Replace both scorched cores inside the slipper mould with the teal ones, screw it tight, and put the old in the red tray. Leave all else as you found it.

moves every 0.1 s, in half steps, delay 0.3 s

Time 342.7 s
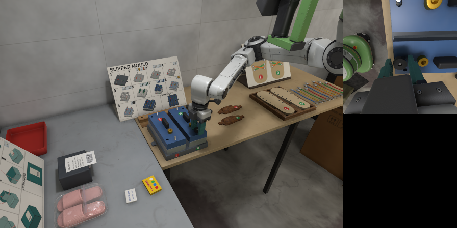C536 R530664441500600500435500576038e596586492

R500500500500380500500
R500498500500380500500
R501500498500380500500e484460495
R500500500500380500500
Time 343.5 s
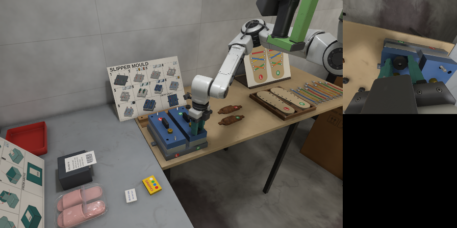C536 R530664441500600500440500420038e589569491

R501498498500384500482
R500502500500404500500
R500502500500430500500
R500498500500462500500
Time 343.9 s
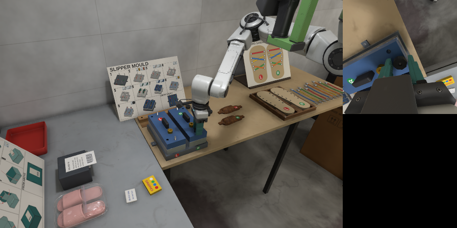C536 R530664440500600500525500403038e586562490

hold
hold
hold
hold
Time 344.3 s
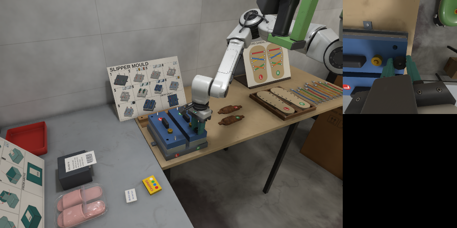C536 R530664441500600500564500423029e585559488

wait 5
R500500500500550500500e502506501
R500502500500600500500
R500502500500618500500
R500502500500620500500e513534510
R501502498500622500500
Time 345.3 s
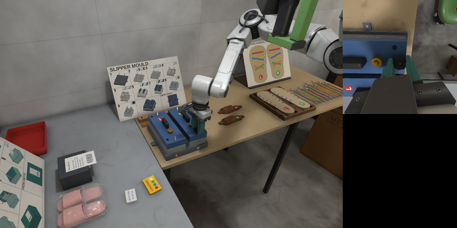C536 R530664441500600500560500420029e585559489

R501502498500622500500e517530510
R501502498500622500500
R501502498500620500500
R501502498500620500500e516538505
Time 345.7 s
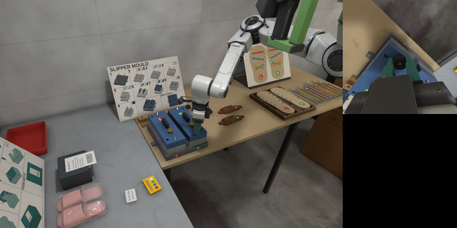C536 R530664441500600500467500406029e588566491

R501502498500622500500
R501502498500622500500e517540503
R501502498500620500500
R501502498500620500500e515536502
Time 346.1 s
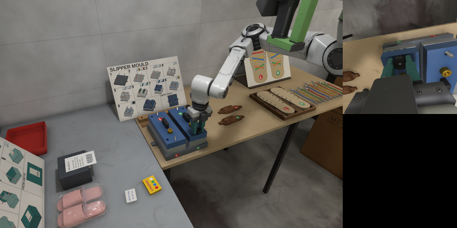C536 R530664441500600500406500467029e591573492

R501502498500622500500
R501502498500622500500
R500502500500622500500e517548494
R500502500500620500500
